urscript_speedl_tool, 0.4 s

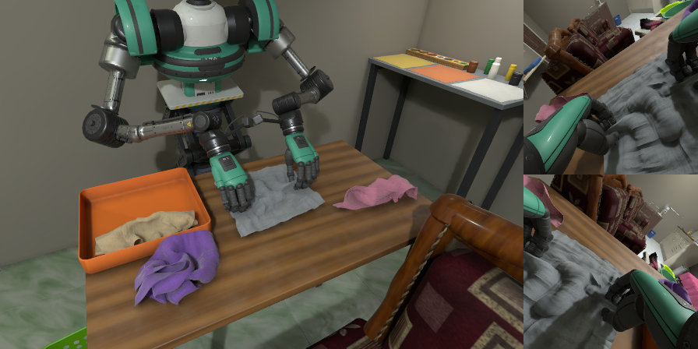R -52 526 642, 8 100 2, 50 -3 -87, 17, tips 15 32 123, 21 63 125, 4 65 125, -13 62 122, -28 63 109. L 96 526 730, -7 100 -6, -49 1 87, 14, tips 15 -35 123, 21 -64 125, 4 -64 125, -13 -61 122, -28 -63 109. Base. Camera 541, 0 56 83, 100 -1 0

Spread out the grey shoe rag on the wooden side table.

speedl(in_tool([0.000, 0.000, -0.003, 0.00, 0.00, 0.00]), a=5) # right
rq_move(242) # right
set_thumb([0.001, 0.008, -0.002]) # right
set_index([0.000, -0.003, -0.002]) # right
set_middle([0.000, -0.003, 0.000]) # right
set_ring([0.000, -0.003, 0.000]) # right
set_little([0.000, 0.000, 0.000]) # right
speedl(in_tool([0.000, -0.001, -0.002, 0.00, 0.00, 0.00]), a=5) # left
rq_move(226) # left
set_thumb([0.000, -0.018, -0.005]) # left
set_index([0.000, 0.005, -0.001]) # left
set_middle([0.000, 0.004, -0.003]) # left
set_ring([0.000, 0.006, 0.000]) # left
set_little([0.000, 0.005, 0.000]) # left
set_base([0.000, 0.000, 0.000])
